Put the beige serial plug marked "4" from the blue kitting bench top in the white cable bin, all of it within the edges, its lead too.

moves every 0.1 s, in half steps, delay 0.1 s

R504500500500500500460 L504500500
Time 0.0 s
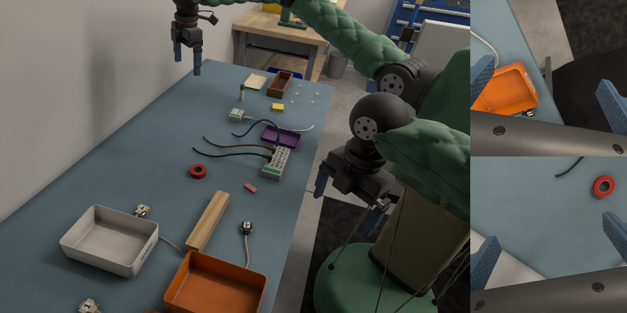C538 R466609500500600500559500420110e554564590 L558621362500600500559500419110e649582277

R512508506500496500460
R522520515500488500460
R529528521500484500460 L502502500
R529530521500484500460
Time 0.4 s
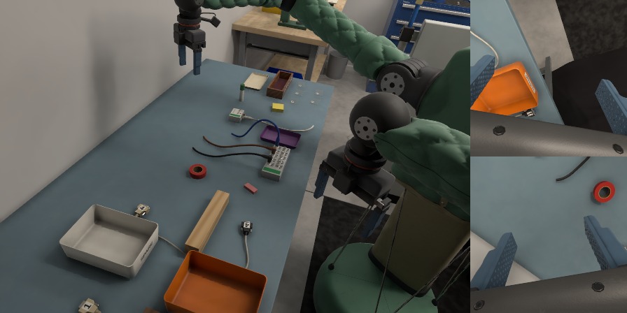C538 R469613502500600500565500424055e555572594 L558621362500600500559500419110e649582277

R528526517500484500475
R526524515500486500500e508538516
R526524515500486500500e518502516
R532530517502480500500e528474517
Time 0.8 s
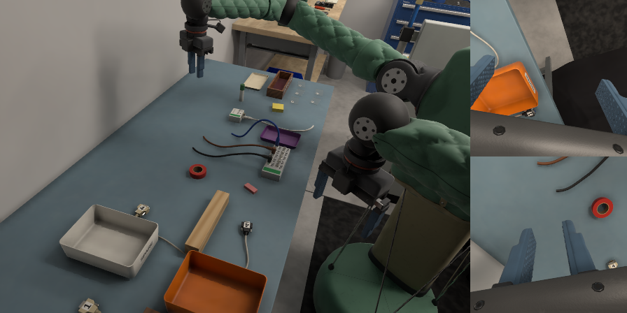C538 R474618505500600499572499431030e558581598 L558621362500600500559500419110e649583277

R540542513502472500500e532466517
R540544499502466500500e516490510
R531540475502462500500e486540498
R519530457500466498500e460590489
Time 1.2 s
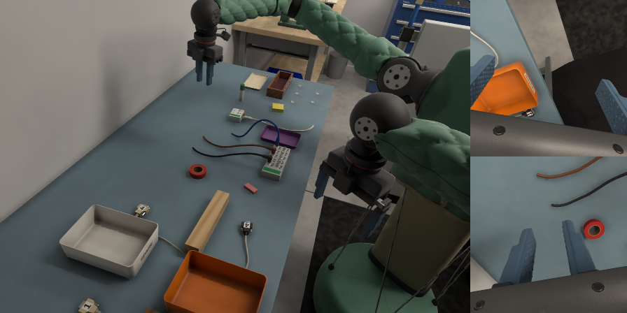C538 R481626505500600501586501449030e562578601 L558621362500600500559500420110e649582277

R509520454500474498500
R505508460502482500500 L502500500
R505504464502486500500e441658460
R503506462500484500500e440666444
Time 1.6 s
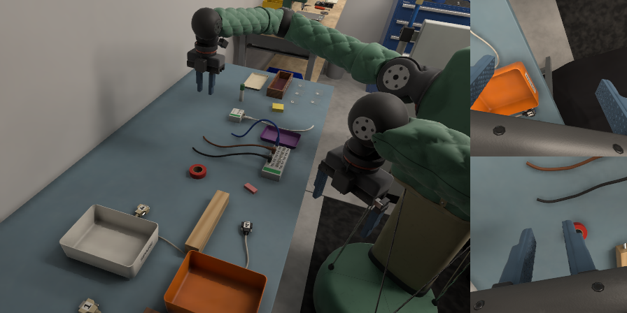C538 R481629496501600501593500463030e551602596 L558621362500600500559500419110e648583277

R501508454502482500500e440650432
R501510444502478498500e440610424
R502508436502476498500e446560431
R502506432502474500500e452526441
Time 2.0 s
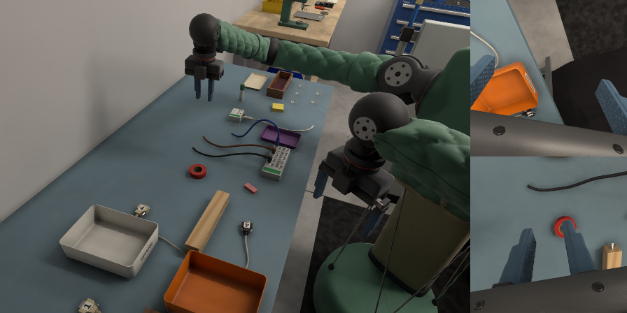C538 R481631485502600502597499477030e540624583 L558621362500600500559500419110e649583277

R502506432502474500500e457506447
R500508430502474498500e457504445
R498510420502470498500e452504435
R498512410500466498500e450504427
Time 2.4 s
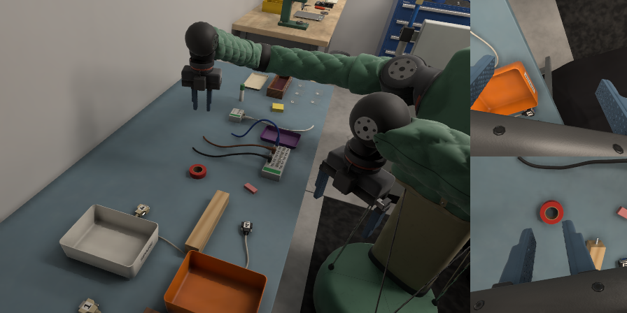C538 R480632470502600504600498497030e531625572 L558621362500600500559500420110e649582277

R499512402500462498500e450504423
R499512402502462498500e450502417
R499512400502462498500e452496415
R499514400500462498500e456480421
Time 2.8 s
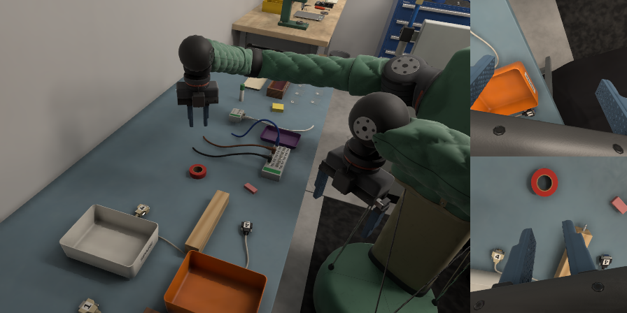C538 R479635450503600506597496523030e521624556 L558621362500600500559500419110e649582277

R499514400498462498500e460464427
R499516402498462498500e464456433
R499518402498462498500e466452429
R497522404498464500500e470472427
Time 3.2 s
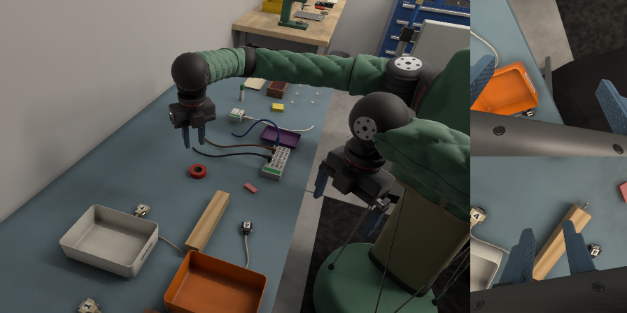C538 R478638430503600507587494549030e514616542 L558621362500600500559500419110e649582277

R497524402496464500500e472492419
R497528404494462500500
R497528402494462500500
R499530404494462500500
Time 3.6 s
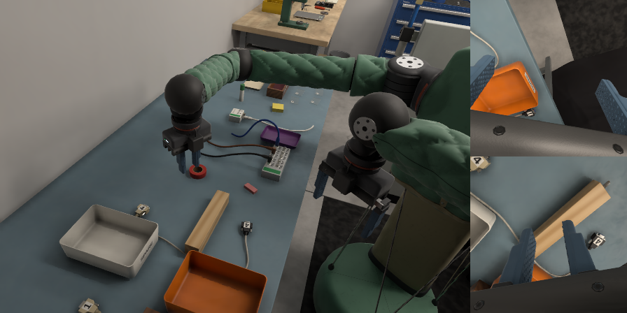C538 R476643410502600505571495570030e508616526 L558621362500600500559500419110e648582277

R499530402496462500500
R497530404496464502500
R499528406494464502500
R500526412494466502500
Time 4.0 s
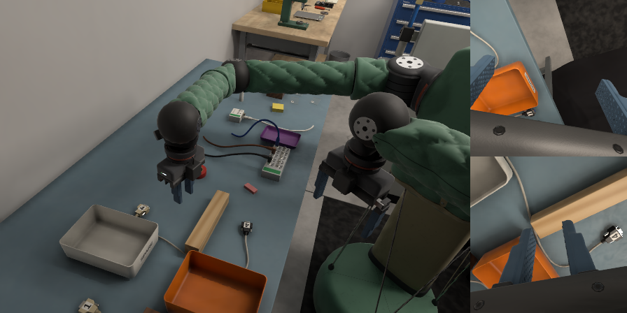C538 R476649390501600502550498586030e506619509 L558621362500600500559500419110e648582277

R500522426496470502500
R501516446498478502500
R501508470498488502500e499500472
R502502488e500498488
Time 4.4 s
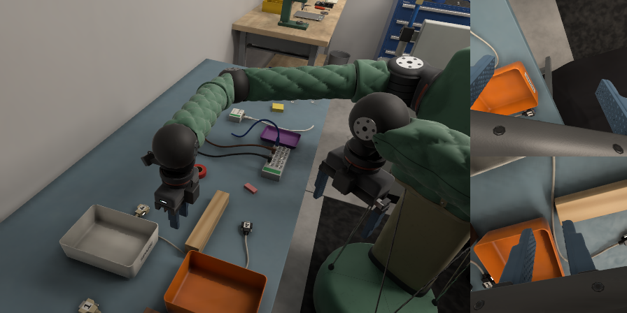C538 R475653378500600501535499594030e505620499 L558621362500600500559500419110e648582277

Re500500494
hold
hold
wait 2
R504500502
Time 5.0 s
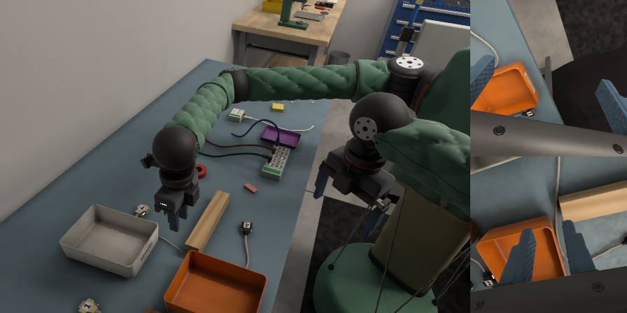C538 R475653378500600500535500594030e505620499 L558621362500600500559500420110e649582277

hold
hold
hold
R500520506500506500486
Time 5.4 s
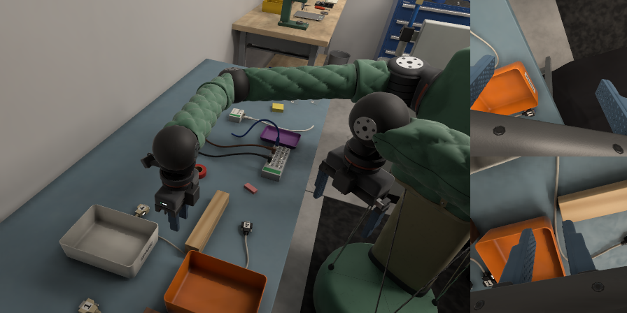C538 R475653378500600500536500593030e505620499 L558621362500600500559500419110e648582277

R498542512500510500500
R497568520500516500500
R497580522500520500500
R497586522500520500500e506534518
